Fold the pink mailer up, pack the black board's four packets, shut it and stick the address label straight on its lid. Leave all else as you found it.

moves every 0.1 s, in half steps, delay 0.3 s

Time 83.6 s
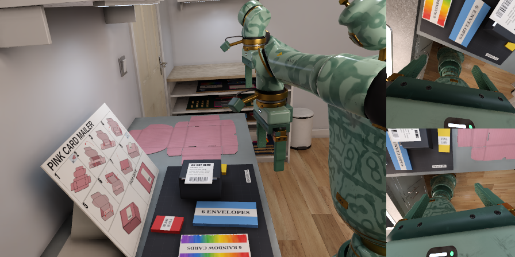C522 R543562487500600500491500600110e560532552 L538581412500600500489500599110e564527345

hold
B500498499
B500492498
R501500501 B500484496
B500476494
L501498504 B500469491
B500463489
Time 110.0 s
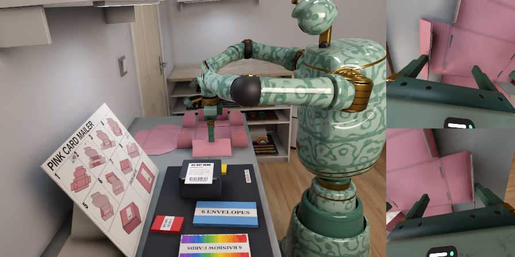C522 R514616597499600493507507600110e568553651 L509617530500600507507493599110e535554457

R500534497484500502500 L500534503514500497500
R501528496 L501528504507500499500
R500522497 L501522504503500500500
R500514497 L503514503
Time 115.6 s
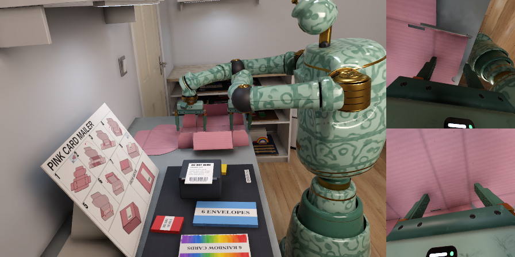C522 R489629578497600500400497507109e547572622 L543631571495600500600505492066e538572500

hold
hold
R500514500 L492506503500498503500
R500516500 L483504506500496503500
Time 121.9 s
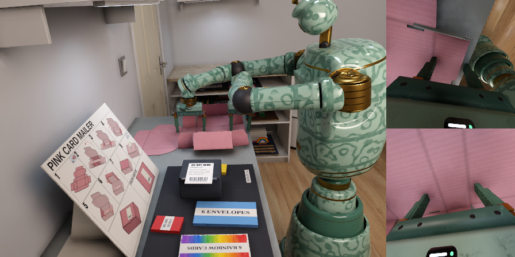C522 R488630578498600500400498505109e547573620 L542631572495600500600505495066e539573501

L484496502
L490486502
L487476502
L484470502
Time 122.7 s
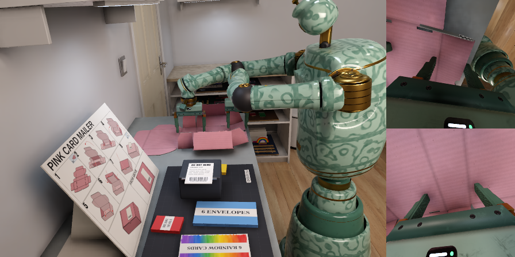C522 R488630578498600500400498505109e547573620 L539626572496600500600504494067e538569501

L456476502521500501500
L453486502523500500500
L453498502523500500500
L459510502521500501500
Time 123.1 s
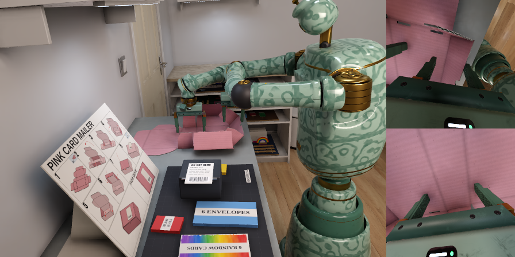C522 R488630578498600500400498505109e547573620 L533619572496600509600504495067e536568495

L473524502520500500500
L489536500517500497500
L494544500510500496500
L493548501504502493500
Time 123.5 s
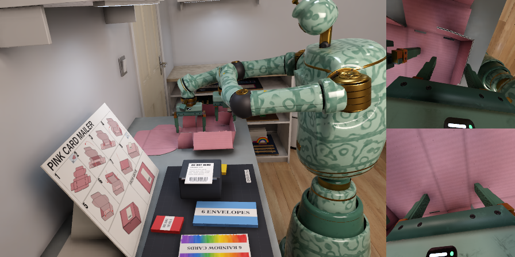C522 R488630578499600500400499505109e547573620 L525619573497597525600504496066e535576488

L492540503501504490500
R499514501 L493530501500504489500
R490500504501500501500 L496514501498504490500
R479484516501500499481 L497508500498504490500
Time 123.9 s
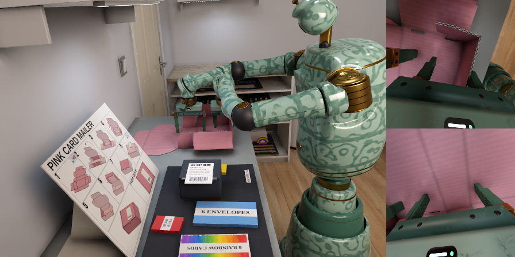C522 R488630578499600500400499505109e547573620 L525629573503595531600499494066e537584486

R478482545500500500500
R486492565
R495498545
R499500516
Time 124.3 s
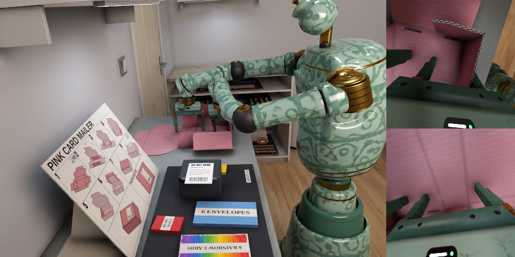C522 R486628580500600500400500505090e547572620 L524630573509595531599493492066e537585487

hold
R499502499500500500490
hold
R499500501
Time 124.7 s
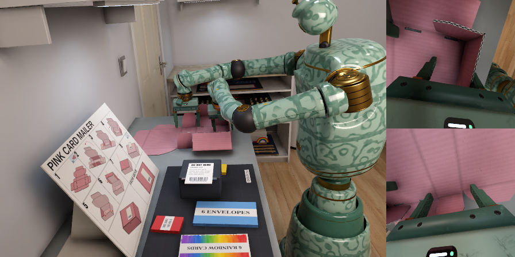C522 R485627588499600500400499505090e548572623 L524630573509595531599493492066e537585487

R499500501
hold
hold
R504504521
R510506538e514498531
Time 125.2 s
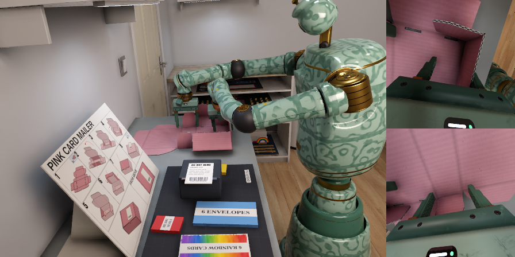C522 R484627588499600500400499505080e548572623 L524630573509595531599493492066e537585487

R512500528e513494527
R511492508e509494517
R510482498e504488510
R508474500
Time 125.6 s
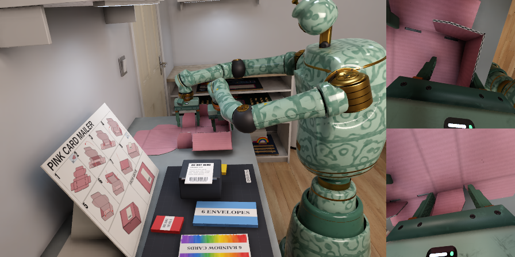C522 R486628594499600500400499506080e550572627 L524630573509595531599493492066e537584487

R513470501
R517470500
R521468498
R530470498
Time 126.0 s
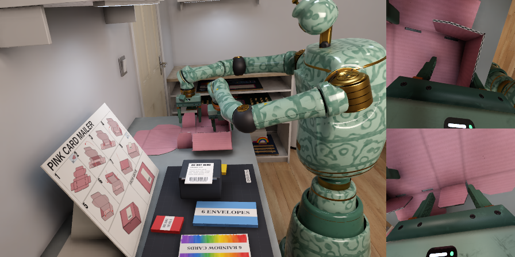C522 R489623593499600500400499506081e551569630 L524630573509595531599493492066e537584487

R537476497
R544482495
R545488494500500492500
R548492494498500487500
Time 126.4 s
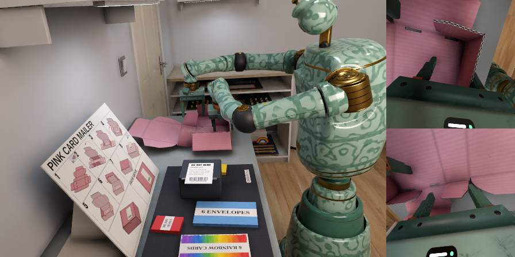C522 R494615593498600500400498506081e553564635 L524630573509595531599494492066e537584487

R548500494500500486500
R545506494498500487500
R540514494498500490500
R535520495
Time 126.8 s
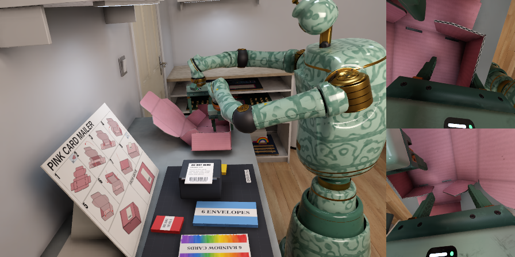C522 R504612592502600500400502506081e556561639 L524630573509595531599493492066e537584487

R531522497
R527520498
R521518498500500494500
R518518498500500497500
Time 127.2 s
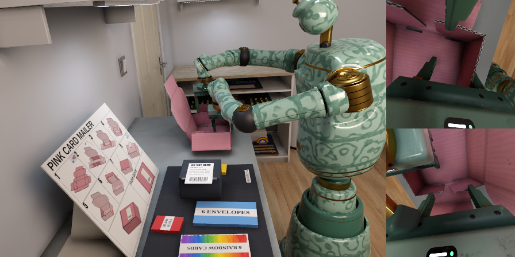C522 R511612591504600500400504506080e559561642 L524630573509595531599493492066e537585487

R511518500500500503500
R503518500499500507500
R500516500
hold
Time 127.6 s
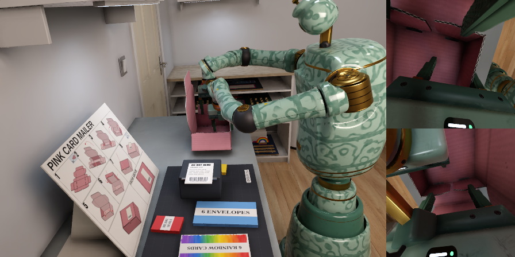C522 R515614590501600500400501506080e561562644 L524630573509595531599493492066e537585487

R500514500501500499500
hold
hold
L500496497500500506500
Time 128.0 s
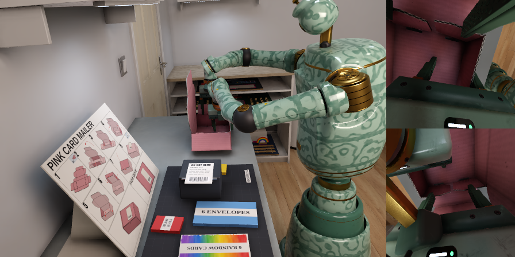C522 R515614590499600500400499506080e561562645 L524630573509595531599493492066e537585487

L501478493500500514504
L503446489
L501422482500496500507
L498408462499480493500e484442468
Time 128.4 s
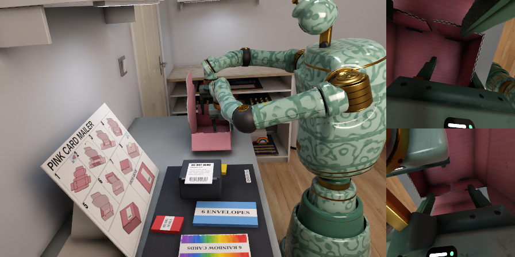C522 R515614590499600500400499506080e561562645 L524628572503595531600499492066e537583486

L494408435497462486506
L489430405498440479500
L485452387498422473507
L481470388497416469500
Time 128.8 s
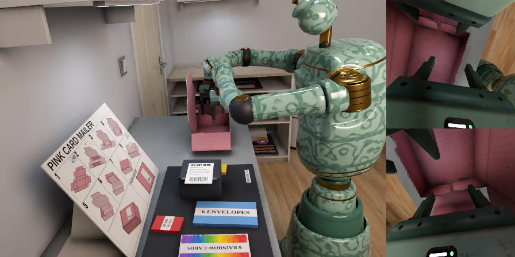C522 R515614590499600500400499506080e561562645 L524609564502595531600496507079e533571477

L475478397497414469507
L464488414497414469500
L454500427497414469509
L448520435497418472500
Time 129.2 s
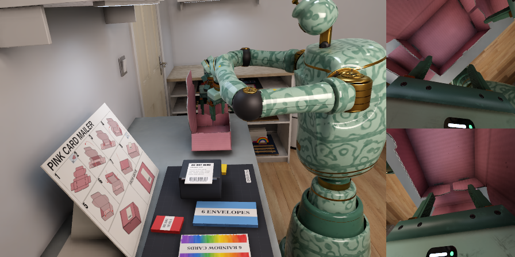C522 R515614590499600500400499506080e561562645 L521601540502595532574477563093e535561454

L447542443497424475508
L460578466496452484500
L476604490494482494500
L490596504494498500500
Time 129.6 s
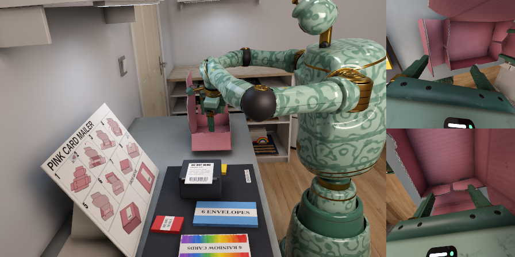C522 R515614590499600500400499506080e561562645 L511605525502595532516468593110e539559443

L499576507496500501500
L502544516
L502510521501502501500
L500478517518502498500
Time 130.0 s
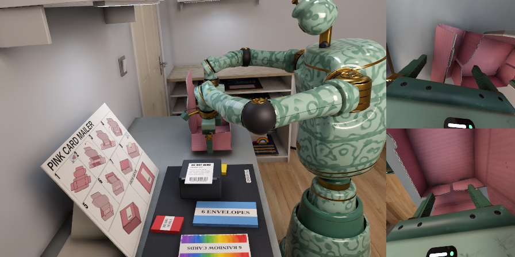C522 R515614590499600500400499506080e561562645 L508625524502596528507472596110e538569445

L500456511535500495500
L496448507538500495500
L492450511535500498497
L490458518528494505500
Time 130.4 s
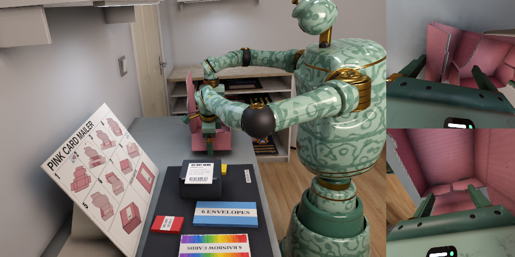C522 R515614590499600500400499506080e561562645 L508622527503591541507459591110e540572442

L493464524521490513497
L495470526520486517500
L496476527521484518496
L499484527519484518500e510524490
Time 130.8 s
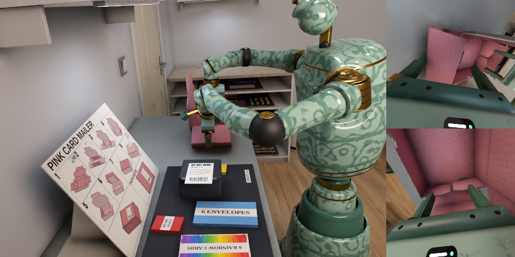C522 R515614590499600501400499506080e561562645 L506612531497580559506441580104e543574436

L500490528517486514497
L502496524514492508500
L502502518510496501494
L500510506
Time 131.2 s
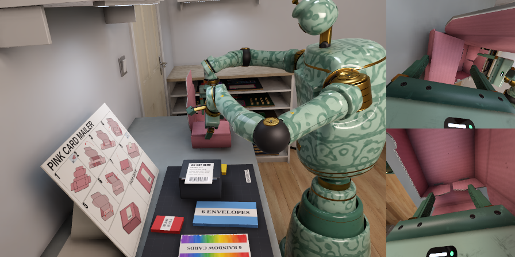C522 R515614590499600501400499506080e561562645 L506608536480570568506431573098e545578434

L499514493501500499480
L498516487497500500500
L498514490494500500484
L497510494
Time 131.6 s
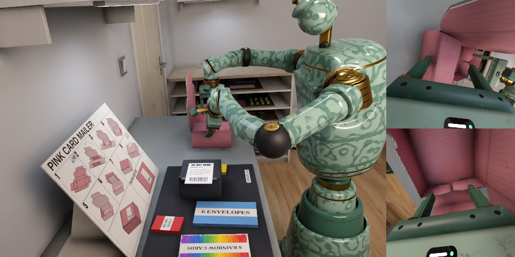C522 R515614590499600500400499506080e561562645 L506610537478567570505429570072e546581433

L500504500500500500496
hold
hold
hold
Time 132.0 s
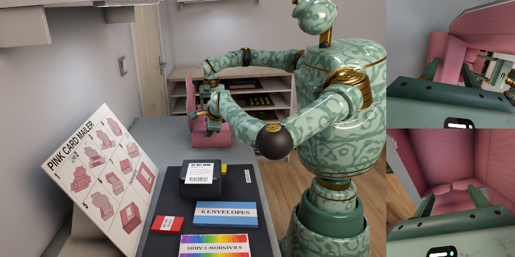C522 R515614590499600500400499506080e561562645 L506612536477569569505430572052e546581433

L500508506476500504500
L500514506453498508500
L499518507445496510500
L500522506445496513500
L499524504451496516500
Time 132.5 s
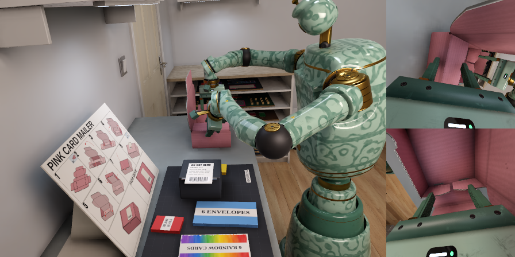C522 R515614590499600501400499506080e561562645 L506613536476576560507439579052e542576438

L499524501455496517500
L499522499459496519500
L499520499466496523496
L499516496478498529500
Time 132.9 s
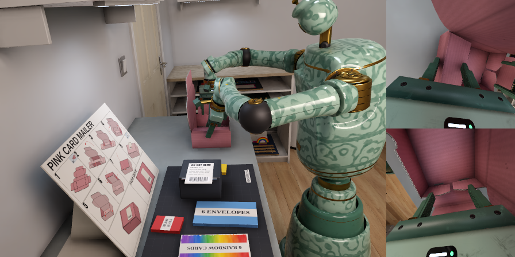C522 R515614590499600500400499506080e561562645 L506617537467591526508475596052e535565454

L499512493490498533490
L498512487497498531500
L498512487500500525488
L498508487502500516500
